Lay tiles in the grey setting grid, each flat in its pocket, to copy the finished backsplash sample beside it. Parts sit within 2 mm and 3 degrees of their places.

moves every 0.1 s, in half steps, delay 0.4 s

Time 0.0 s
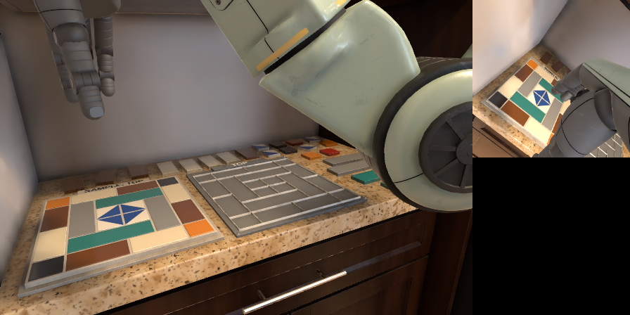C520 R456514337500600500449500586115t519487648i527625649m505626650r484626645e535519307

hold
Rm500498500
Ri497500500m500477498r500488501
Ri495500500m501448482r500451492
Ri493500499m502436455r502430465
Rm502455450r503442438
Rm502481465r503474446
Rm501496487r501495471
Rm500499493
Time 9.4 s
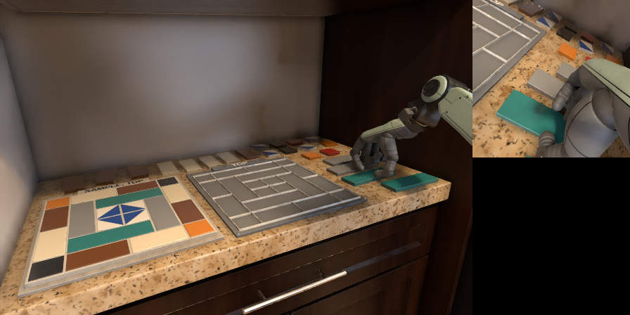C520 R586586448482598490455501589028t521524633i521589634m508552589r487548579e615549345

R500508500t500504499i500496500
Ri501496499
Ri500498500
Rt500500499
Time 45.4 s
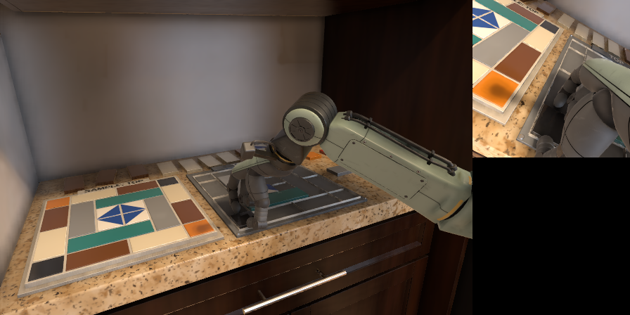C520 R500586392483598491457501590031t522521631i521591632m508552586r487551574e600559337

R522466550497516501500t499493513i499506513
R533482577497526501500t503494510i500503509
R540492591497530501500t502496505i500503505
R543496595498530503500t503497502i500502502
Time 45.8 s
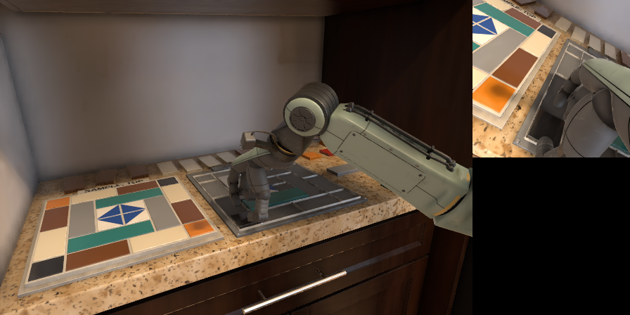C520 R501580393483598491459501591036t520518637i520594638m508553589r487548579e597559339

R545500595498532503500t499499500
R545500595499534502500t499500500i500501500
R543500595499532502500t498501500
R542502597499532502500
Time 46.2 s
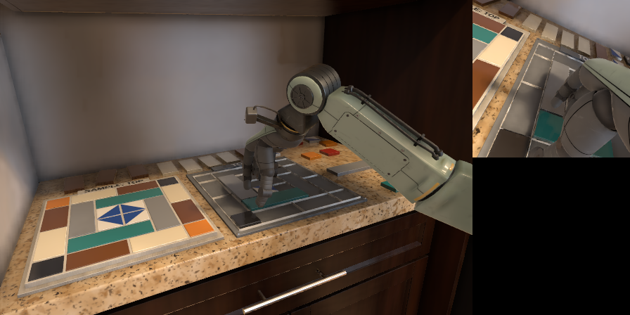C520 R508576411480598492478503597047t521510649i520600650m508553590r487548579e591560341

R544502596499532502500
R544500594501532503500
R543500595501534503500
R543500595501534503500
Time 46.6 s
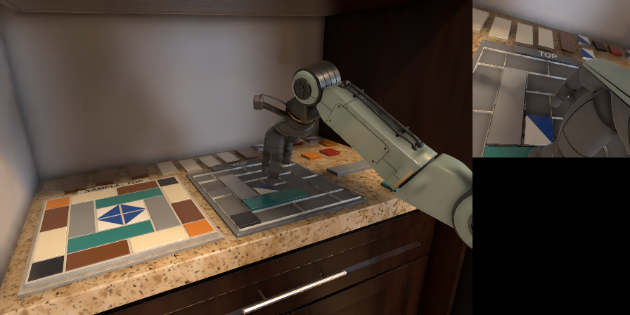C520 R518576432475597495502506600048t520510649i520601650m508553590r487548579e585559348

R543500595501532503500
R543500595501532503500
R543500595501532503500
R544500594502532501500
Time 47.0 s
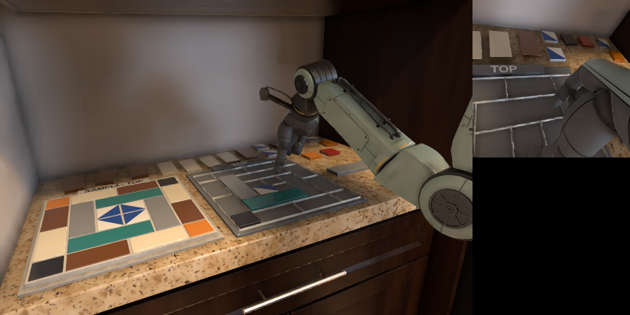C520 R528576453472596500526508596047t519511649i520602650m508553590r487548579e580558359

R544500594503532502500
R543500595502532504500
R543500595502532504500
R543500595502534504500
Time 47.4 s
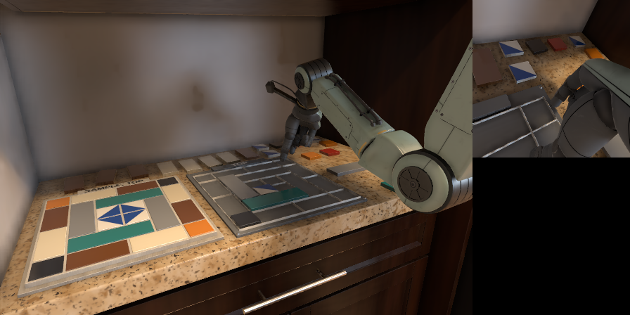C520 R537576475470595506548510587047t519511649i520602650m508553590r487548579e576554373

R541500594502534504500
R541500594503532502500
R542500592503532502500
R540500591503532502500
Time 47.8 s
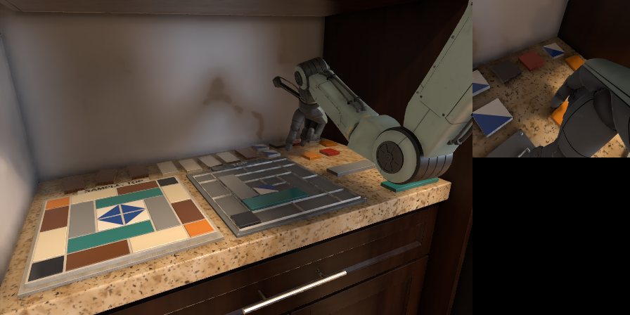C520 R547576496469594513567512573047t519511649i520602650m508553590r487548579e574547389

R539500583503528502500
R533500574503524502500
R529500565503524502500
R523502556503520502500
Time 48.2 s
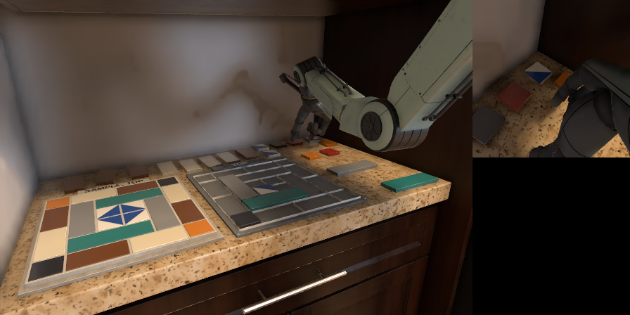C520 R557576517471593522583513554047t519511649i520602650m508553590r487548579e573535406

R518504545503516499500
R513504535503512499500
R509504523502508501500
hold
